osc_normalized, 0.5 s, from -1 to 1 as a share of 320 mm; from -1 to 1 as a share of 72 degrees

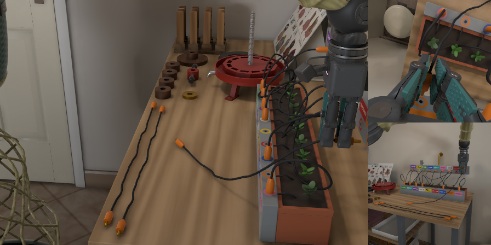R 859 -534 218, 0 0 -100, 24 97 0, 13. Base. Camera 494 -1295 642, 11 89 -45, 99 -12 0

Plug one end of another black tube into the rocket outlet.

[0.040, -0.008, 0.009, -0.007, 0.001, 0.000, 1.00, 0.000, 0.000, 0.000]
